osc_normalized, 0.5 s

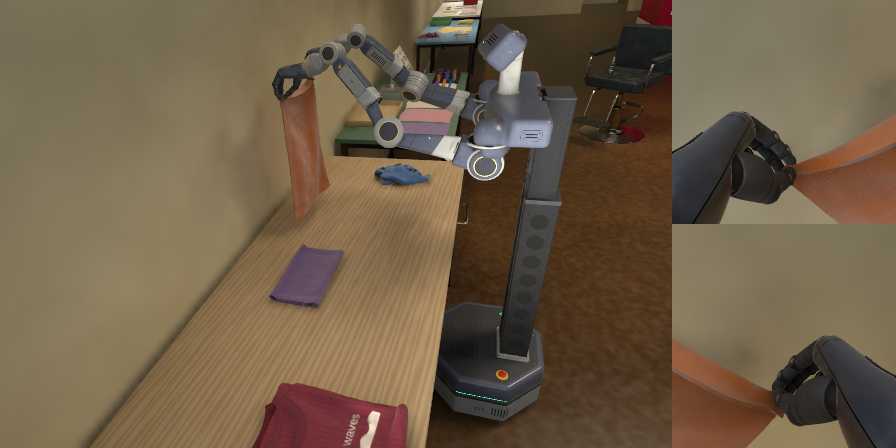R 758 -129 1406, 45 0 -89, 89 0 45, 0, tips 17 45 122, 21 54 125, 4 54 125, -12 49 122, -27 52 109. L 759 123 1405, 45 0 -89, -89 0 -45, 0, tips 15 -42 123, 21 -56 126, 3 -55 125, -12 -49 122, -28 -52 109. Base. Camera 114 1456 1801, 30 -79 -54, -95 -30 -9

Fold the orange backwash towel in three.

[0.000, 0.000, 0.000, 0.000, 0.000, 0.000, 1.00, 0.000, 0.000, 0.000, 0.000, 0.000, 0.000, 0.000, 0.000, 0.000, 0.000, 0.000, 0.000, 0.000, 0.000, 0.000, 0.000, 0.000, 0.000, 0.000, 0.000, 0.000, 1.00, 0.000, 0.000, 0.000, 0.000, 0.000, 0.000, 0.000, 0.000, 0.000, 0.000, 0.000, 0.000, 0.000, 0.000, 0.000, 0.000, 0.000, 0.000]
